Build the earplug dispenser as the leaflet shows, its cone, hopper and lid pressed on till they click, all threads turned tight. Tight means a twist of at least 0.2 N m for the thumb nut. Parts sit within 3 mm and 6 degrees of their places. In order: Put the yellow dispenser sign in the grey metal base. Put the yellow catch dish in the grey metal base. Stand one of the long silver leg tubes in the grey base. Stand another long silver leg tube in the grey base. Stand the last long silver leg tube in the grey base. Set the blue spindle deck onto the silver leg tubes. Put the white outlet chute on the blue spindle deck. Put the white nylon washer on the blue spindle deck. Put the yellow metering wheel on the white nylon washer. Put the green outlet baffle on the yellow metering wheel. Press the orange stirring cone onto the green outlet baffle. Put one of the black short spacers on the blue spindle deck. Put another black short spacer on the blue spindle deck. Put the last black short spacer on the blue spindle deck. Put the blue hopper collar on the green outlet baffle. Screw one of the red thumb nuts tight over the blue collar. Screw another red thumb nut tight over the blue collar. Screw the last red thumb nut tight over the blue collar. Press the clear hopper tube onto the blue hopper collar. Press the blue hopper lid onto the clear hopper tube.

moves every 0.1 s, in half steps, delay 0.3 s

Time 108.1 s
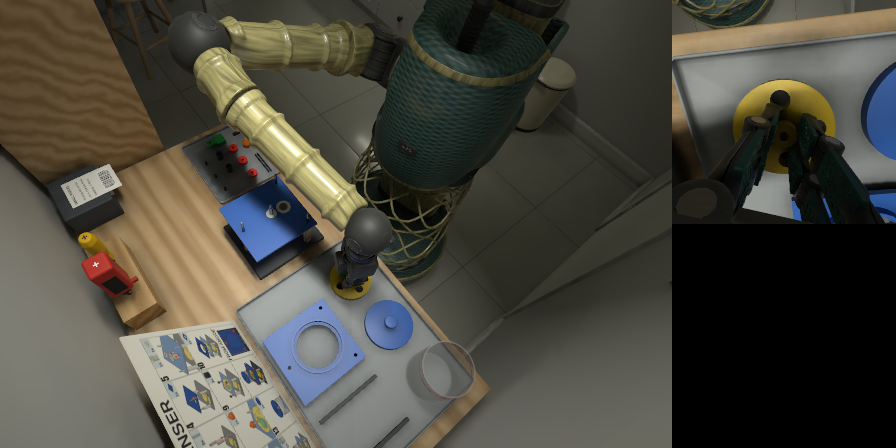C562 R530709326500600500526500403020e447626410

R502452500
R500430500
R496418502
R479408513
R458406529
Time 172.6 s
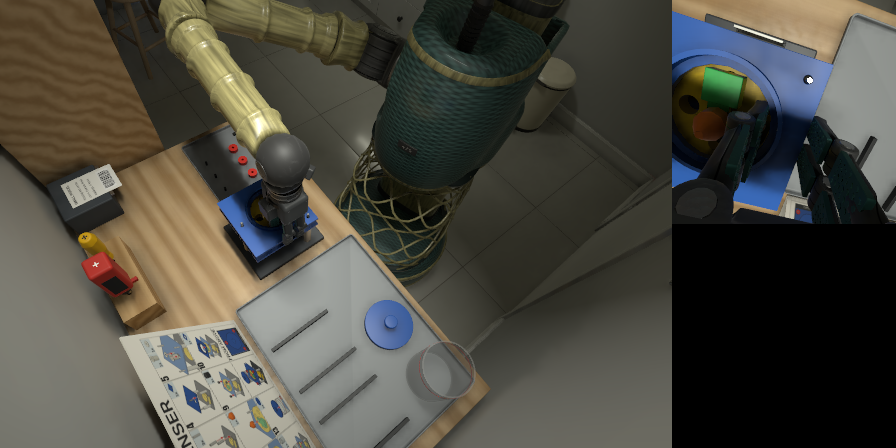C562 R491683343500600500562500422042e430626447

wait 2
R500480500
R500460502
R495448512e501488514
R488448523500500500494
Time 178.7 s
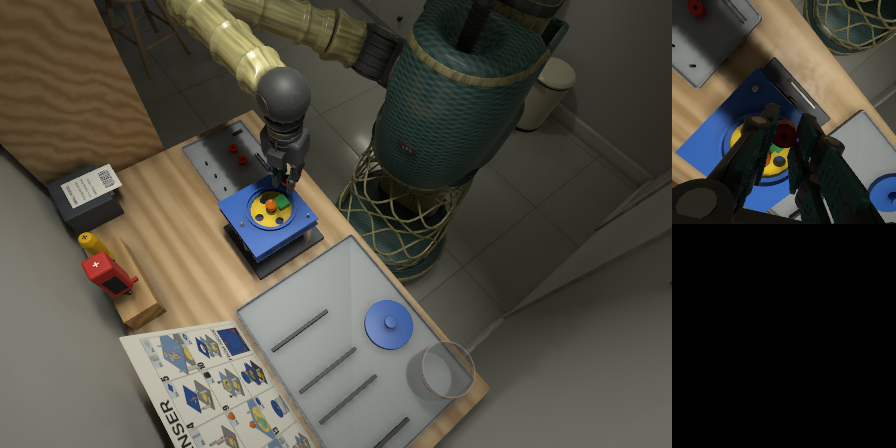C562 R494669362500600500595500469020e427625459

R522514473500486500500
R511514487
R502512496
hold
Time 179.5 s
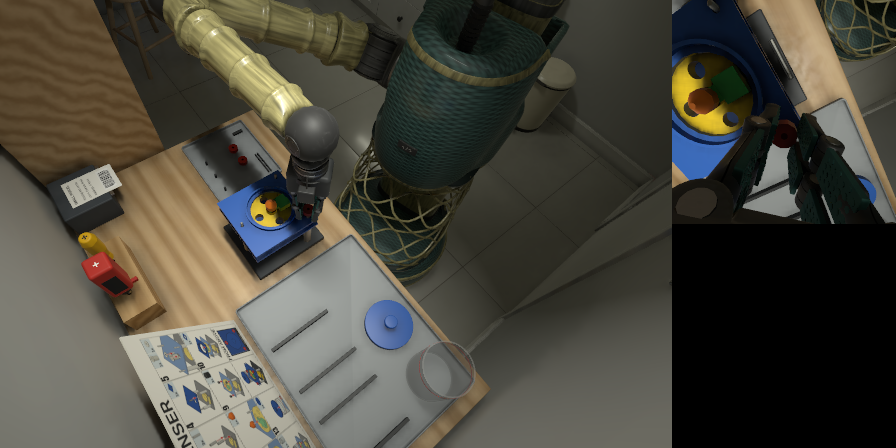C562 R503674351500600500599500487020e430626447

R500508500
R500506500
hold
R502500498
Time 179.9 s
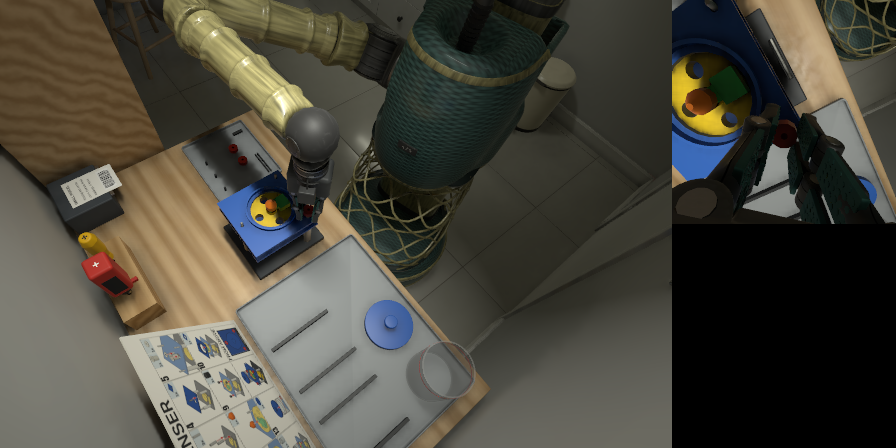C562 R503675351500600500599500487020e430626447

R502500500
hold
R500502502
hold
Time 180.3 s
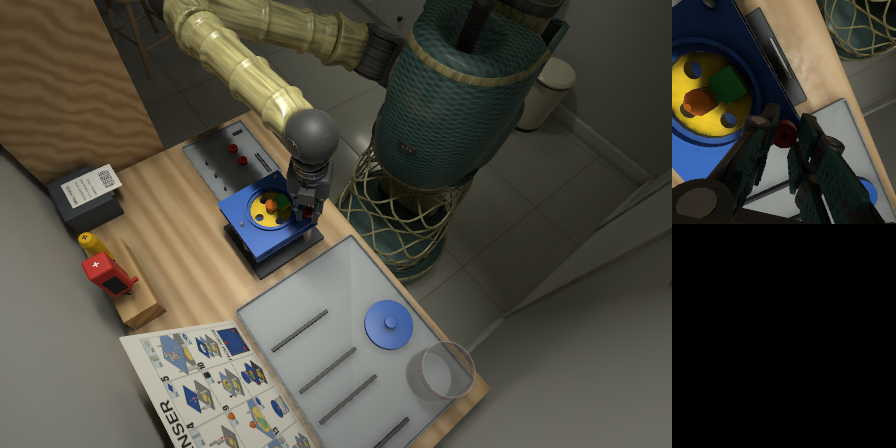C562 R503676351500600500599500486020e430626446

R500502500
R500504500
R500504500
R502506500
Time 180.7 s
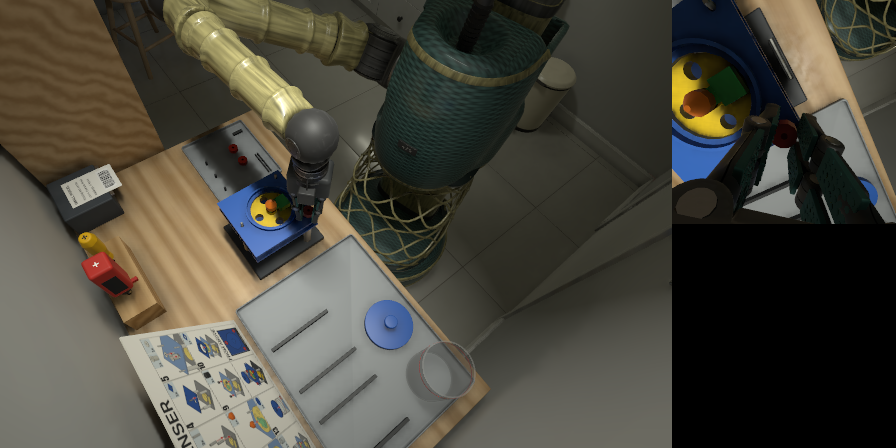C562 R503676351500600500599500486020e430627447

R502506500
hold
hold
hold
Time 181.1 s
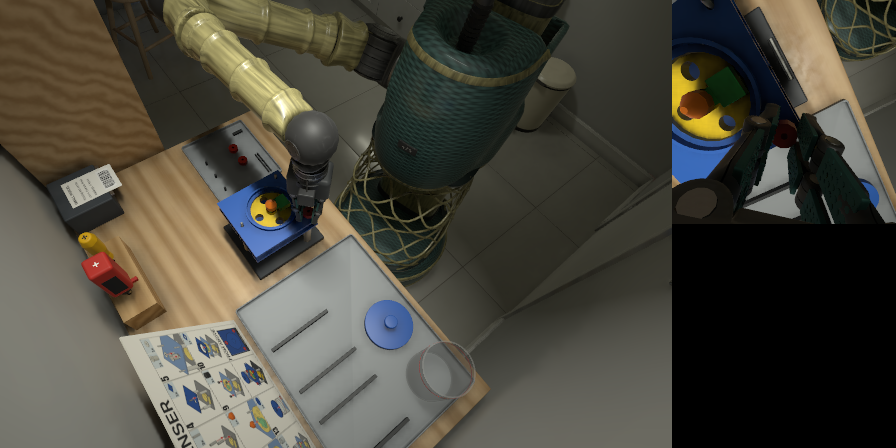C562 R503677351500600500599500486020e429627447

R502498500500544500504e504490502
R502498500500588500500
R502498500500602500500
R502498500500604500500
R502498500500604500500
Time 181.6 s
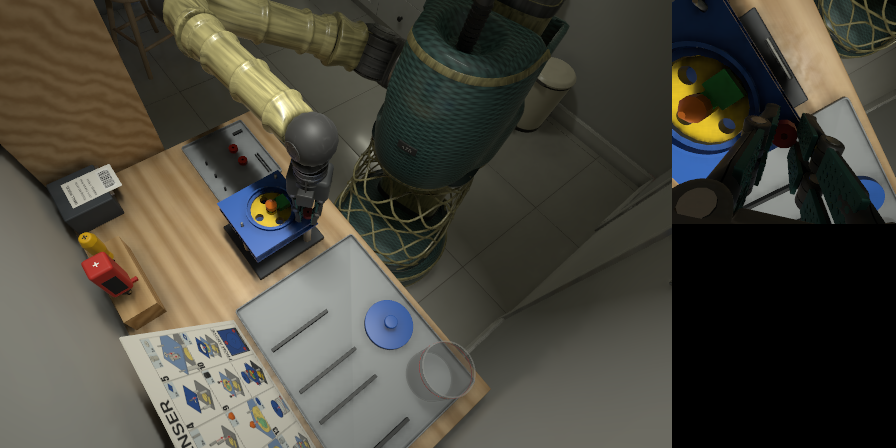C562 R503678351500600500593500464020e430625447

R502498500502604500500e515466509
R502498500502604500500
R502498500500604502500
R502498500500606502500
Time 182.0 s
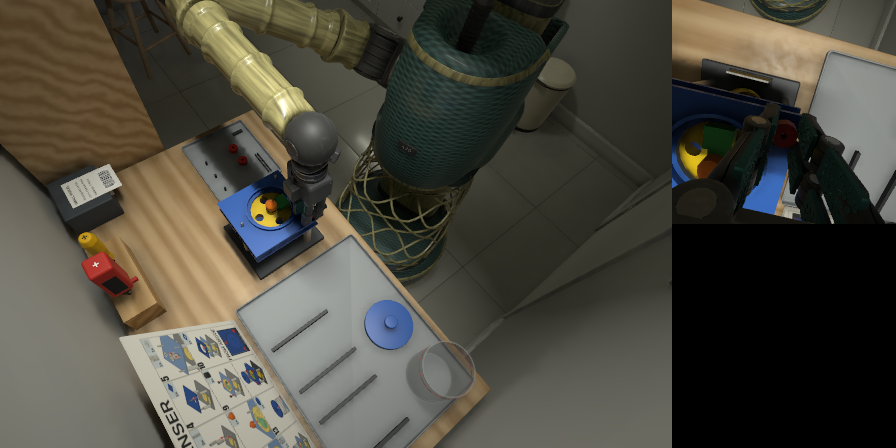C562 R503678351501600500540500408020e434616450

R502498500502608500500
R502498500502608500500
R502498500500608500500
R502498500500610500500e530456508
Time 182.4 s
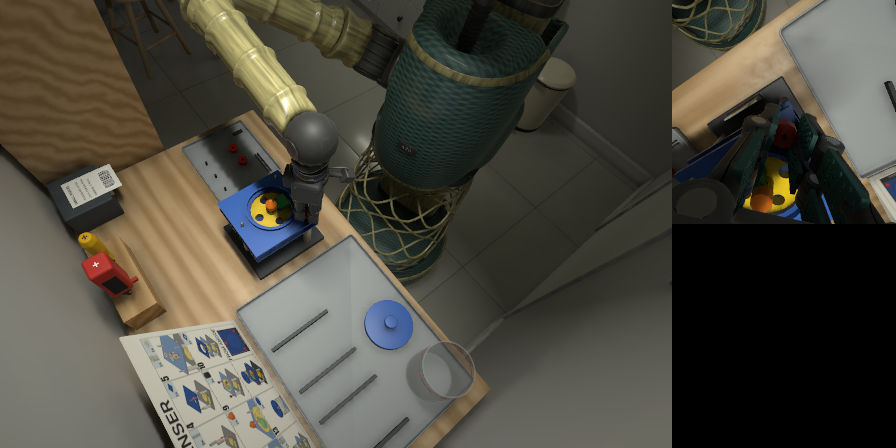C562 R503678351500600500462500408020e439607452

R502498500502610500500
R502498500502608500500
R502498500502608502500
R502498500502610502500
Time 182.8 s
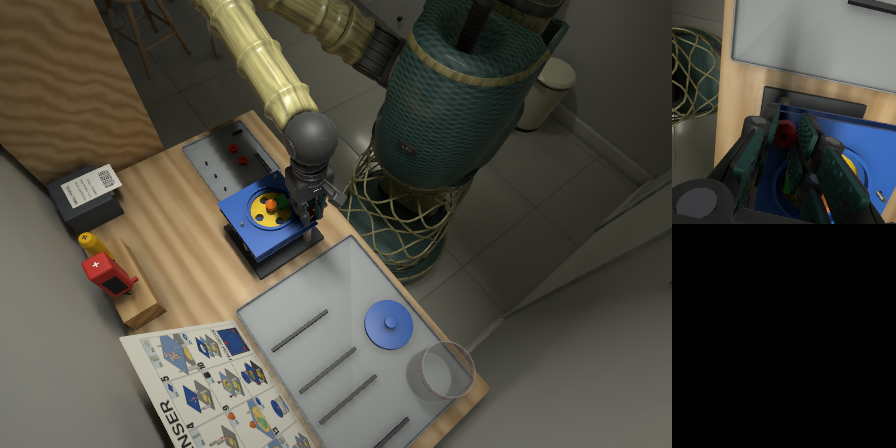C562 R503678351501600500406500466020e445597455

R502498500502610500500
R502498500500610502500
R502498500502610502500
R504498500502608500500
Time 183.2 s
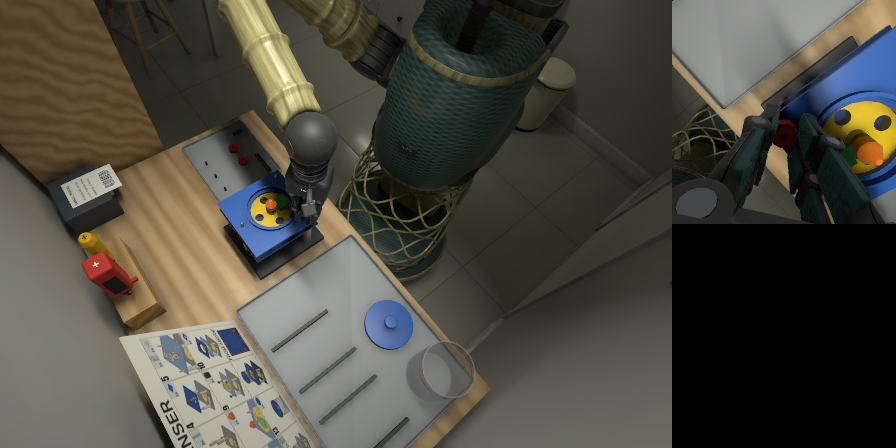C562 R503678351501600500412501547020e455585456

R504498500502608502500
R504498500502610502500
R504498500502610500500
R504498500502608500500
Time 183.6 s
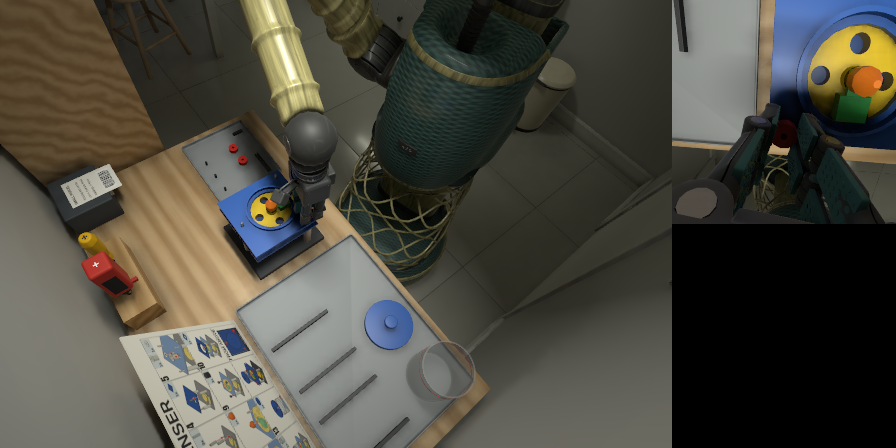C562 R503678351501600500475501597020e469573457

R504496500502608502500
R504496500504608502500
R504496500504608500511
R504496500502552500500
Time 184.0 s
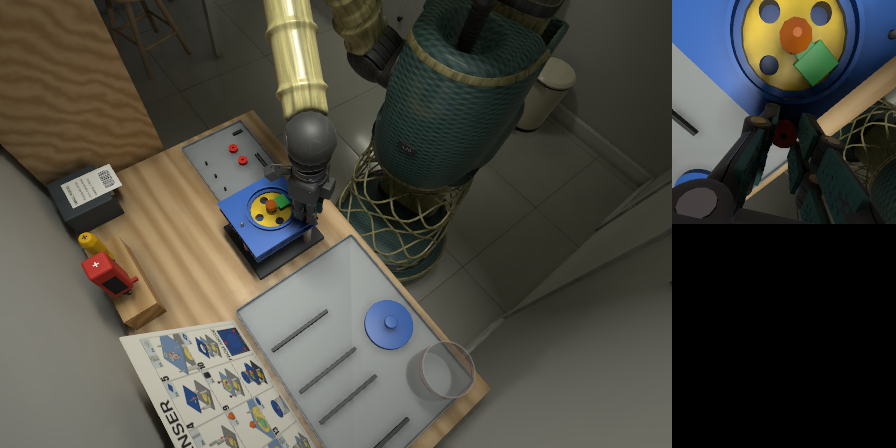C562 R502678351501600499555500583020e489561456

R502496500500462502500
R498502500500406500500
R496504500500392498500
R500500498500390500500
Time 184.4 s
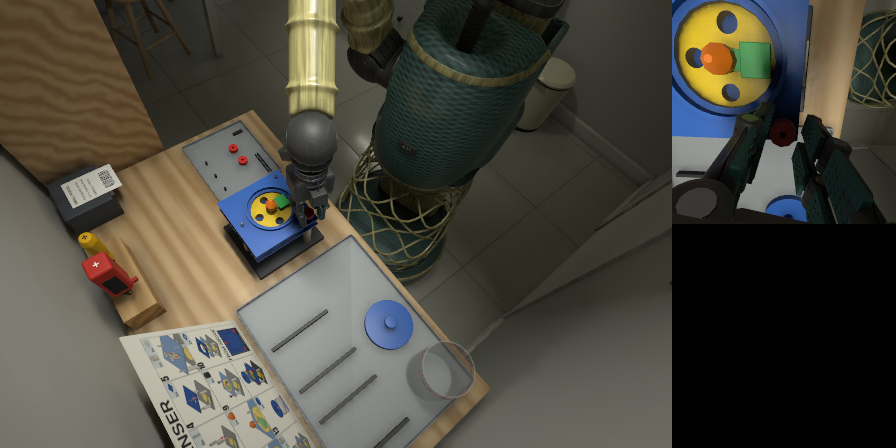C562 R503677351500600500589500546031e498558454

R502498500500390500500
R500500500500392498500
R498502500500392498500
R500502500500392500500
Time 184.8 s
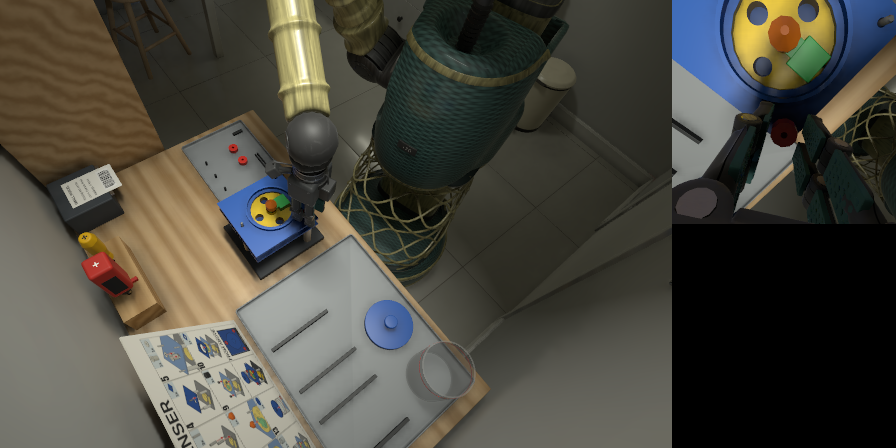C562 R503677351500600500526500596031e476568456

R502500500498392500500
R502500500500390498500
R500500500500390498500
R500500498500392500500
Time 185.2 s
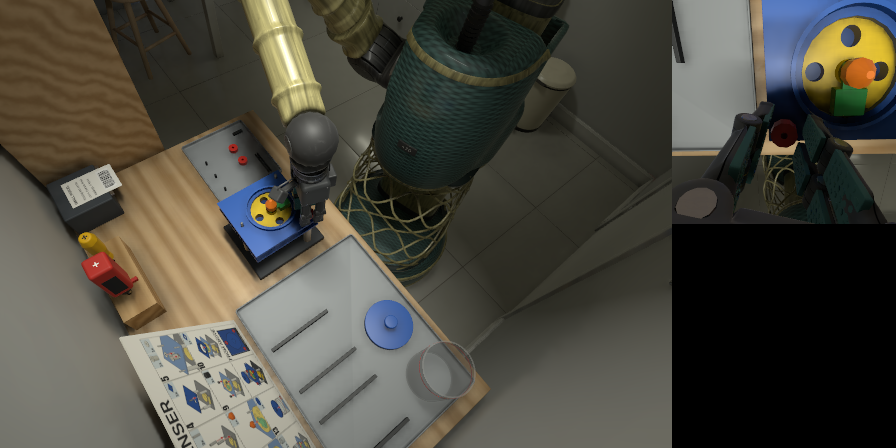C562 R503677351500600500447500585031e459581457

R502500500500392500500
R502500500500392498500
R500502500500392498500
R500502500500390500500
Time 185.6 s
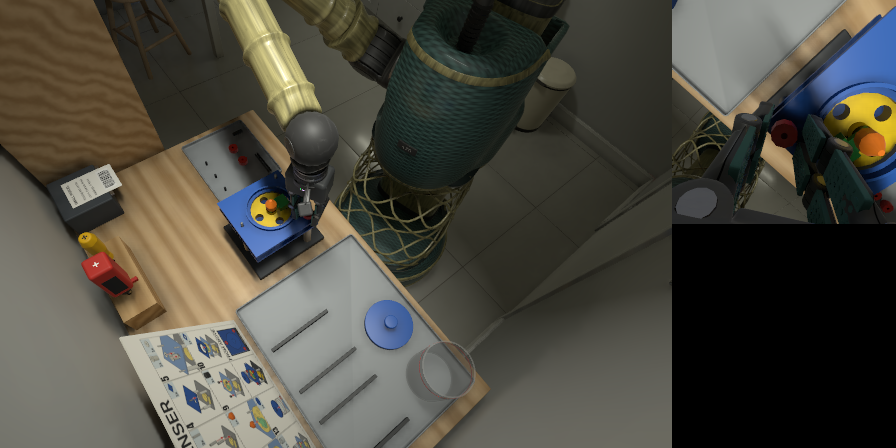C562 R503677351500600500401500517031e448593455

R500500500500390500500
R500500500500392500500
R500500500500392498500
R502500500500392498500
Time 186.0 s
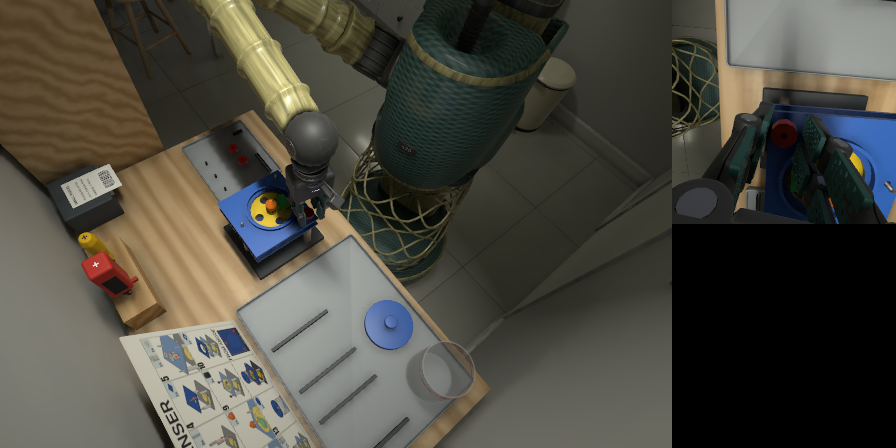C562 R503678351500600500421500438031e440604453

R502500500500394500500
R500500498500396500500
R500500500500396500500
R500500500500396500500e483542487
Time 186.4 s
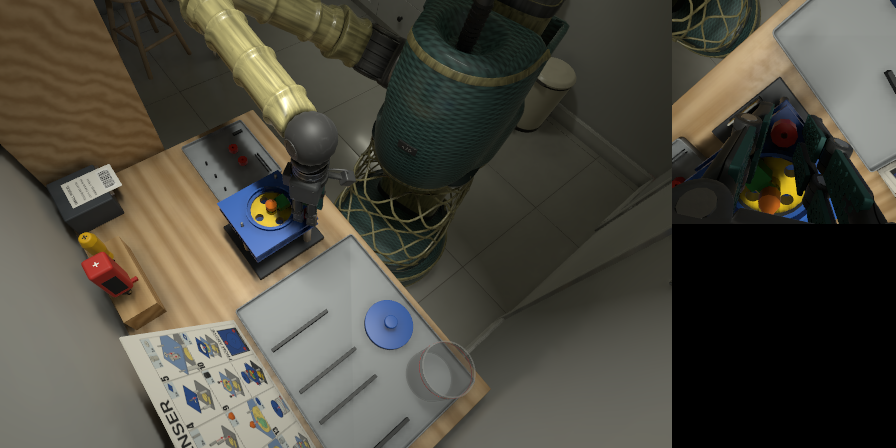C562 R503677351501600500492500400031e435614451

R502500500500396500500
R502502500500428500483
R502500500500510500500
R502500500500578500500
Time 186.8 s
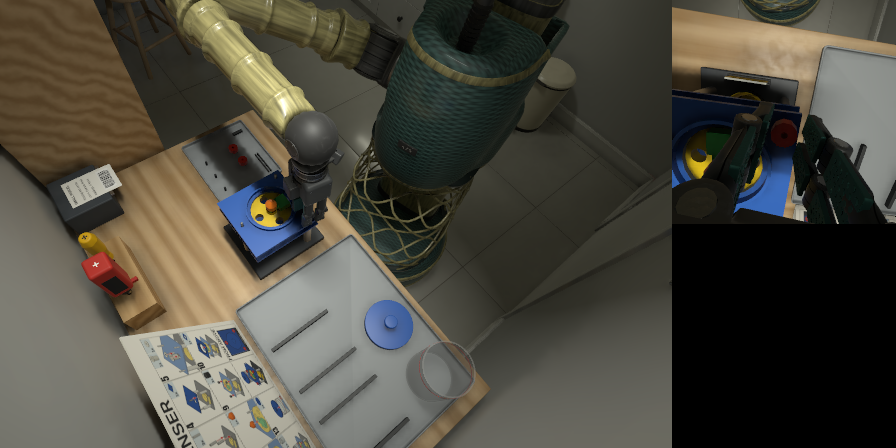C562 R503677351500600500565500424031e431622448

R502498500500602500500
R502498500502604500500
R502498500502604500500e518464507
R502498500500606502492
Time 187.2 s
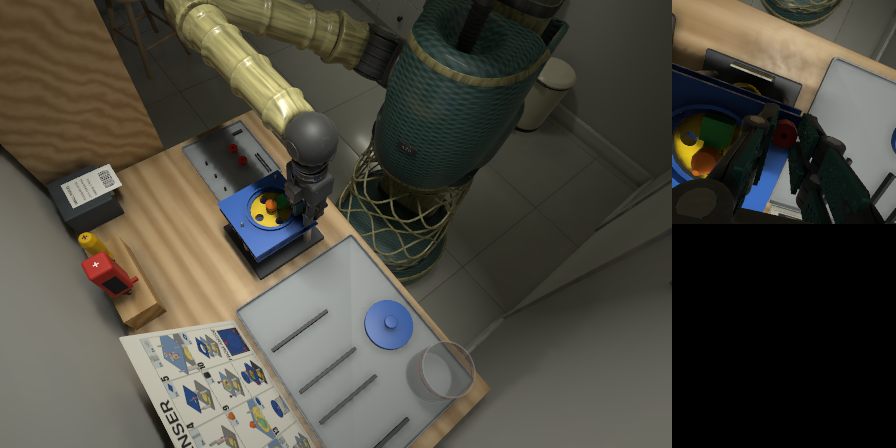C562 R503678351500600500551499414021e433618450

R502498500500608502500
R502498500500608500500
R502498500500608500500
R502498500502610500500
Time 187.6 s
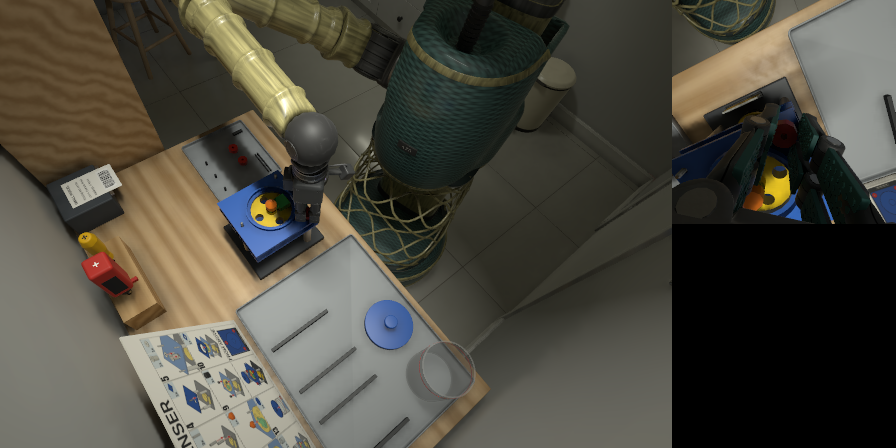C562 R503678351500600500474500404021e437609452

R502498500502610500500
R502498500502608502500e531454508
R502498500502608502504
R502498500500610500500
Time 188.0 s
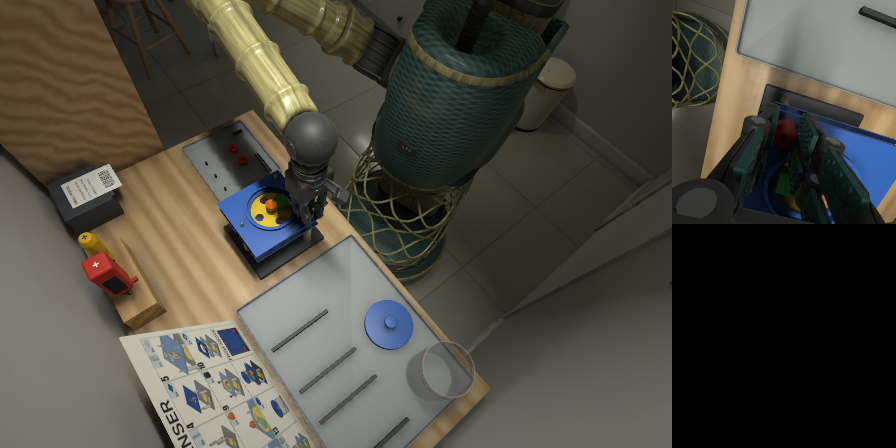C562 R503678351501600500411501455021e444599454

R502498500500610500500
R502498500502610502500
R502498500502610502500
R504498500500608502500
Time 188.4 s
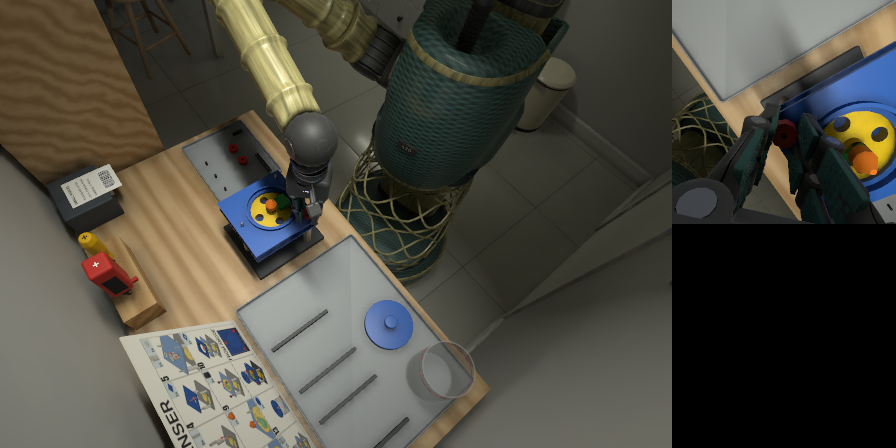C562 R503678351501600500406501535021e452588456

R504498500500608502500
R504496500502610500500
R504496500502610500500
R504496500502608502500
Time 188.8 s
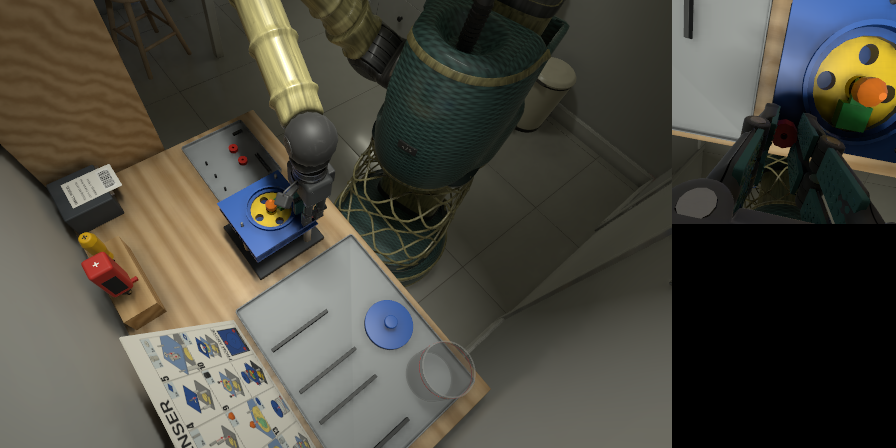C562 R503678351501600500463500593021e465576457

R504496500502608502500
R504496500502610502500
R504496500502610502500
R504496500502600500500
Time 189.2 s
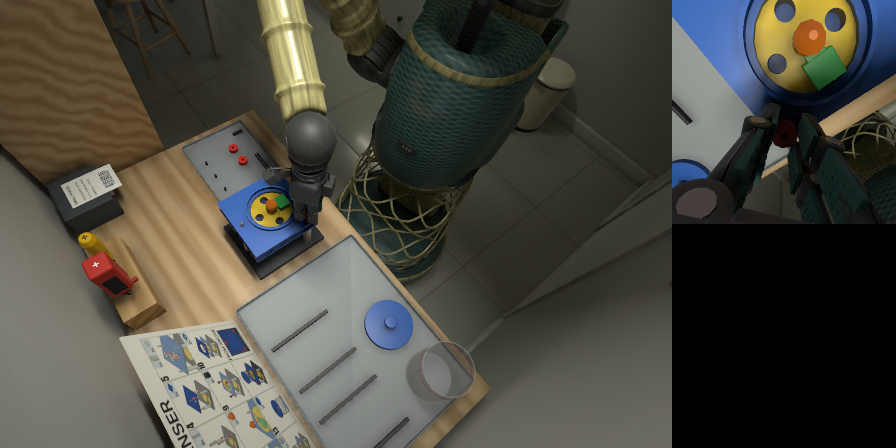C562 R503678351501600500544500590021e483564456

R504496500502562500500
R504496500502522500500
hold
hold
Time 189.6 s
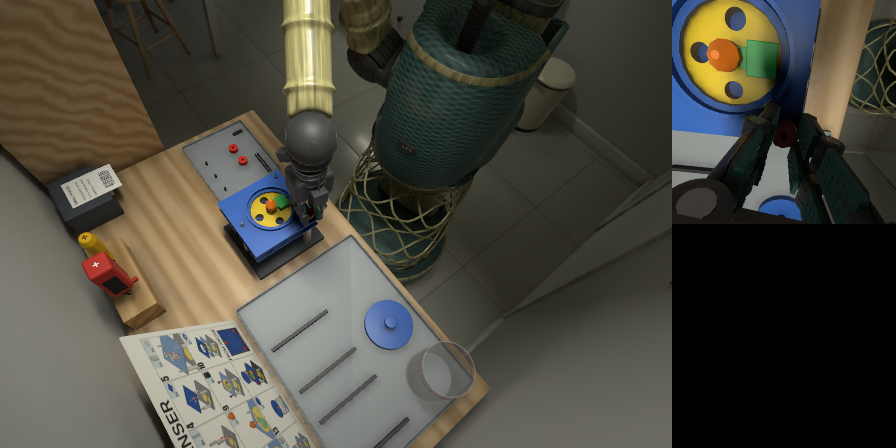C562 R502678351501600499594500534021e502556453

R504496500500452500510
R504496500500406500500
R504496500500388498500
R500500500500388498500
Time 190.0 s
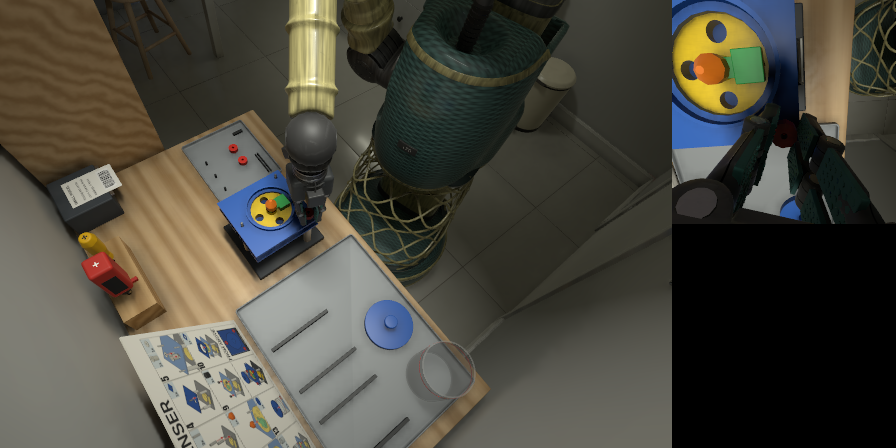C562 R502678351500600500594500534021e499557454

R500502498500390500500
R500502500500390500500
R502500500500390498500
R500500500500392498500
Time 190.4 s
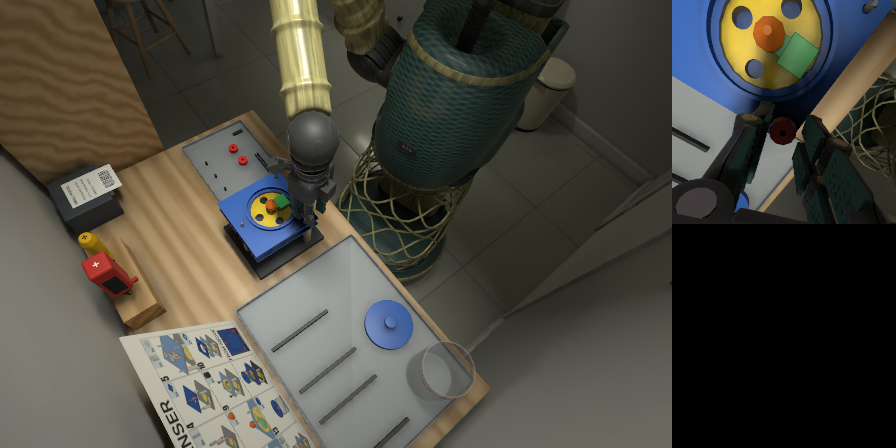C562 R503677351500600500539500592031e477568456

R498500500500392500500
R500500500500392500500
R502500500500392498500
R500502500500390498500
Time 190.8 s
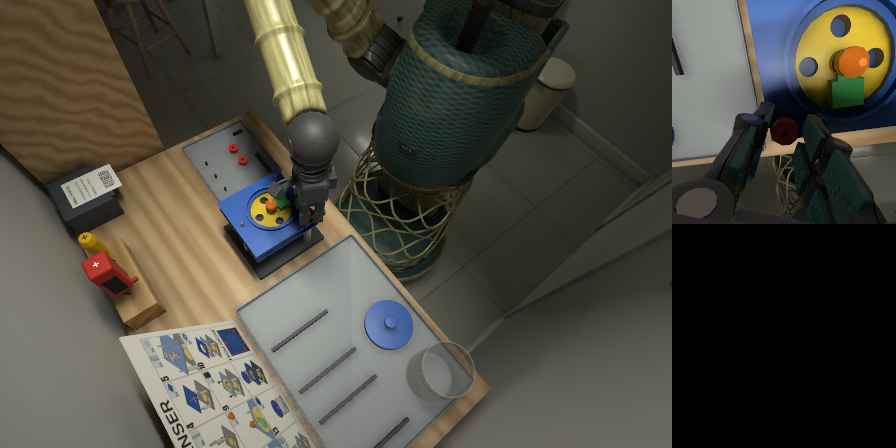C562 R503677351500600500457500590031e460580457

R500502500500390500500
R502500500500392500500
R502500498500392498500
R500500498500392498500
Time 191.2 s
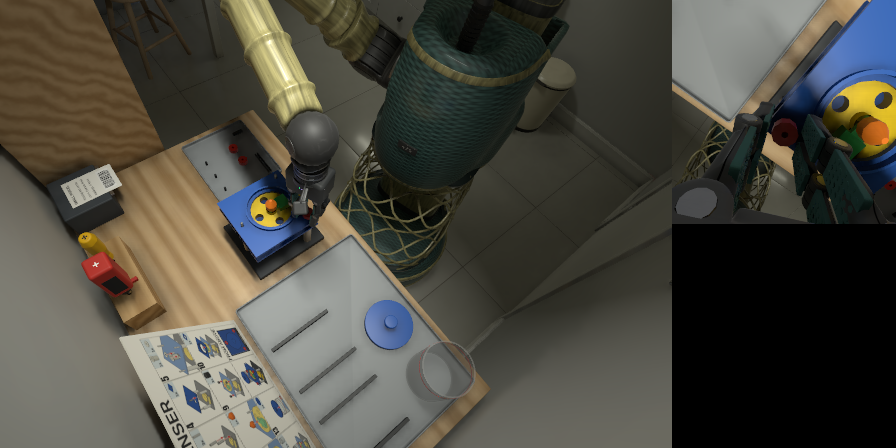C562 R503678351500600500404500529031e448593455

R498500500500390500500
R502500500500390500500
R502500500500392498500
R500502500500392498500
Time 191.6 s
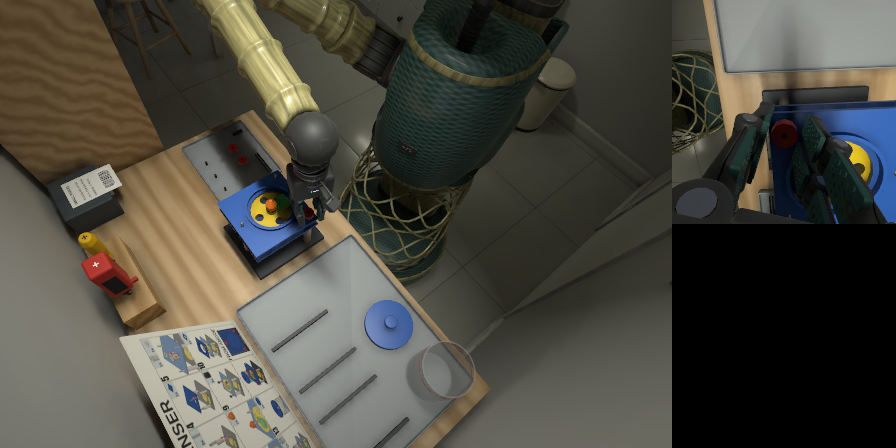C562 R503677351500600500414500449031e441603453

R500502500500392500500
R502500500500394500500
R502498500500396500500
R500500500500398500500e481544487
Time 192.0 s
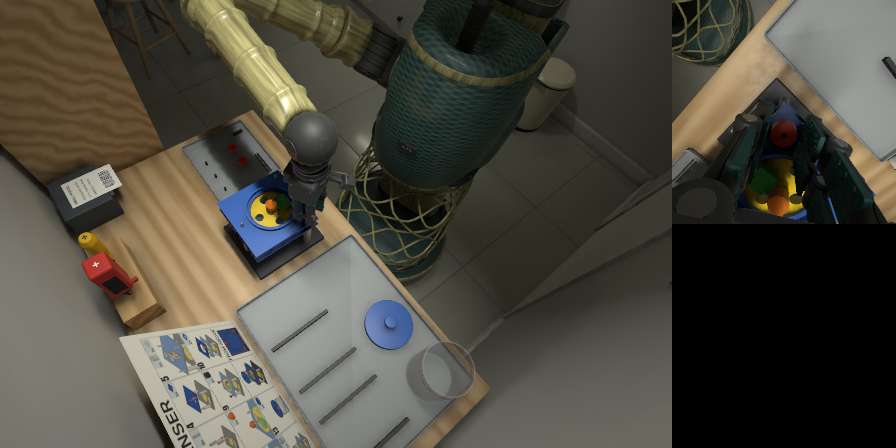C562 R503678351501600500480500402031e435613451

R500502500500396500500
R500502498500396500500
R502500498500396500500
R502498500500396500484
